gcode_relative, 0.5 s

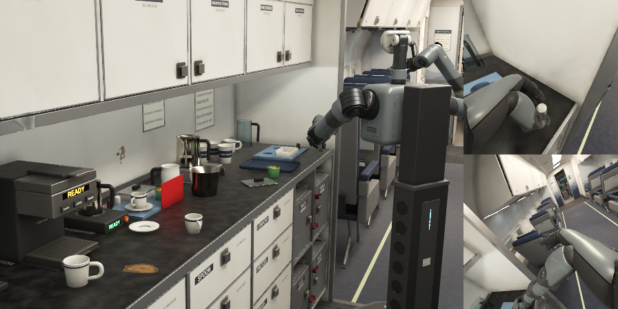R 371 -298 462, 81 43 -40, 46 -89 -2, 96, tips 17 -13 122, 29 106 123, 6 107 125, -18 107 121. L 710 -139 33, 7 -54 -84, -99 -12 -1, 28, tips 16 -25 124, 26 -69 125, 6 -70 125, -13 -40 67. Base. Camera -1722 1887 664, 84 -50 -21, -51 -86 0

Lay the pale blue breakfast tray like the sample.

T2 G91 G1 X0.1 Y-0.2 Z-1.2 A0.0 B0.0 C0.0 S2.0
T2 M100 (thumb) 0.1 -4.8 0.0
T2 M100 (index) -0.8 8.2 0.2
T2 M100 (middle) 0.0 4.0 0.1
